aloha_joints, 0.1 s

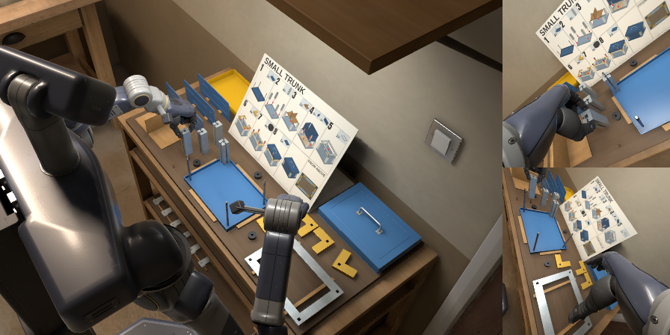R joints 58 49 -67 120 57 -89 2, 422 -148 217, 0 0 -100, 77 64 0, 96, tips 15 -12 123, 21 106 124, 4 106 125, -13 107 122, -28 104 102. L joints 93 52 -89 114 45 -70 15, 434 338 143, 0 0 -100, -100 1 0, 9, tips 15 -29 124, 16 -61 125, 7 -44 63, -10 -42 57, -22 -41 51. Torso joints 655. Base. Camera -33 -646 1222, 38 53 -76, 81 -59 0
[1.629, 0.908, -1.547, 1.988, 0.794, -1.214, 0.265, 0.09, 0.015, -0.029, 0.124, 0.016, -0.061, 0.125, 0.007, -0.044, 0.063, -0.010, -0.042, 0.057, -0.022, -0.041, 0.051, 1.017, 0.850, -1.175, 2.098, 0.989, -1.547, 0.041, 1.00, 0.015, -0.012, 0.123, 0.021, 0.106, 0.124, 0.004, 0.106, 0.125, -0.013, 0.107, 0.122, -0.028, 0.104, 0.102, 0.655, 0.000, 0.000, 0.000]

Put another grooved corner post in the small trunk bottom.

[1.627, 0.906, -1.547, 1.991, 0.789, -1.217, 0.270, 0.00, 0.019, -0.062, 0.110, 0.021, -0.030, 0.110, 0.007, -0.045, 0.063, -0.011, -0.042, 0.057, -0.022, -0.042, 0.050, 1.017, 0.850, -1.175, 2.098, 0.990, -1.547, 0.041, 1.00, 0.015, -0.012, 0.123, 0.021, 0.106, 0.124, 0.004, 0.106, 0.125, -0.013, 0.107, 0.122, -0.028, 0.104, 0.102, 0.655, 0.000, 0.000, 0.000]
